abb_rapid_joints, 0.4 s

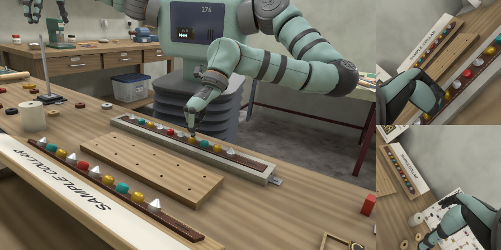R joints 89 98 -60 131 -123 87 -145, 441 -278 274, 0 0 -100, 100 0 0, 81, tips 13 -10 103, 18 89 104, 3 90 105. L joints 46 50 -49 127 61 -97 88, 449 125 45, 1 0 -100, -97 26 -1, 0, tips 18 -37 67, 15 -39 104, 5 -36 63. Torso joints 228. Camera 981 290 299, -87 -30 -39, -34 94 6
T_ROB_R: MoveAbsJ [89.5,98.0,-60.3,131.1,-123.4,86.6,-145.2], vmax, fine, tool0;
T_ROB_R: g_MoveTo 80.6;
T_ROB_R: Set_thumb [12.6,-10.3,103.3];
T_ROB_R: Set_index [17.8,89.0,104.3];
T_ROB_R: Set_middle [3.4,89.6,105.3];
T_ROB_L: MoveAbsJ [46.2,50.3,-48.8,126.7,60.6,-97.3,87.8], vmax, fine, tool0;
T_ROB_L: g_MoveTo 0.0;
T_ROB_L: Set_thumb [18.2,-37.2,67.3];
T_ROB_L: Set_index [14.6,-39.0,104.2];
T_ROB_L: Set_middle [4.9,-36.3,62.9];
Set_torso [228.3];

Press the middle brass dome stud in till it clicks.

T_ROB_R: MoveAbsJ [89.6,97.6,-60.4,130.7,-123.5,86.8,-145.3], vmax, fine, tool0;
T_ROB_L: MoveAbsJ [44.6,49.7,-49.8,125.6,58.1,-95.4,86.8], vmax, fine, tool0;
T_ROB_L: Set_thumb [18.2,-37.3,67.2];
T_ROB_L: Set_index [14.7,-40.9,105.2];
T_ROB_L: Set_middle [4.9,-36.3,62.8];
